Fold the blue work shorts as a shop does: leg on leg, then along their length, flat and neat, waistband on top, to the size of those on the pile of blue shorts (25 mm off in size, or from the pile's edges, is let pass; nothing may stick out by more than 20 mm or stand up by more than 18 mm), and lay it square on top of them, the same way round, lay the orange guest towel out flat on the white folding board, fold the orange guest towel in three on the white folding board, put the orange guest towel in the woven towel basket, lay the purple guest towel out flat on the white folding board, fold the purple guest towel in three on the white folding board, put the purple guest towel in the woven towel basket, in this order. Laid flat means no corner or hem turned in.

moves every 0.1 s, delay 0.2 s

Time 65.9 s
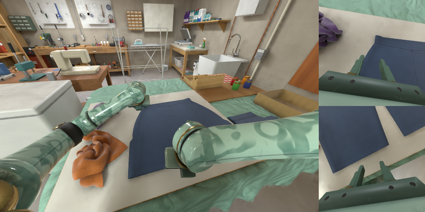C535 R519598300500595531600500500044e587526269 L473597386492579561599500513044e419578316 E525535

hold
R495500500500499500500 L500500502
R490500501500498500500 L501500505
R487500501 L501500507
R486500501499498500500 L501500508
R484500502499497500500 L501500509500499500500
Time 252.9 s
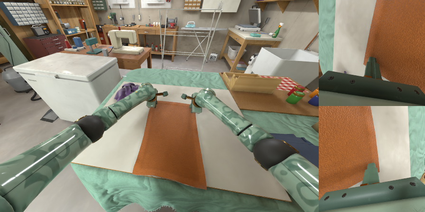C542 R554622384497580560511441580000e582577284 L496621395519580556488559420000e442575306 E508542

hold
hold
R500500501
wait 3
R500500502 L500501501
R500500503 L500501502
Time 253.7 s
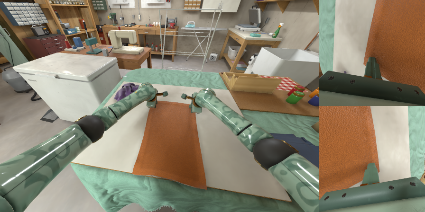C542 R554622384497580560512441580000e582577284 L496621395519580556488559420000e443575306 E508542

R500500505501500500500 L500501504501500500500
R501500506 L500501505
R501501508501500499500 L500501506
R501500510 L501501507501500499500
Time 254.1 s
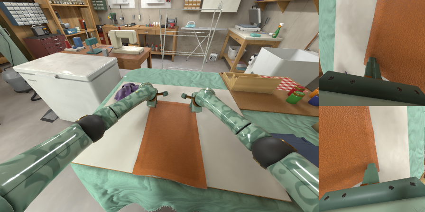C542 R554622385498580560512441580000e581576285 L496621396519580557488559420000e443575306 E508542

R501500511502500500500 L501501507502500499500
R501501512 L501501508
R502500512502500500500 L501501508501500500500
R502500511 L501501508502499500500
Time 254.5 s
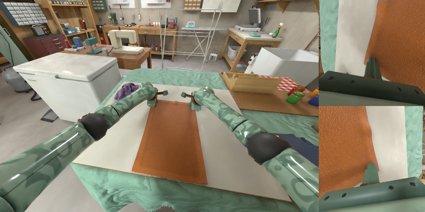C542 R554622390498579562511439578000e578574287 L497621399519579558488561422000e446573307 E508542

R501500509 L500501507
R501500507501500499500 L500501505501500500500
R501500505 L500501504
R500500504501500500500 L500501503
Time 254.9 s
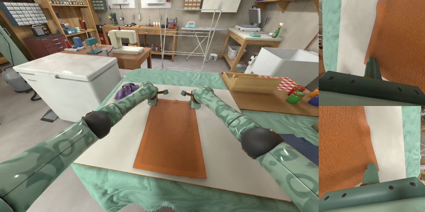C542 R555622394498578563511438578000e573571290 L497621402519578560489562423000e449571307 E508542

L500501502
hold
hold
R500495499 L500496499
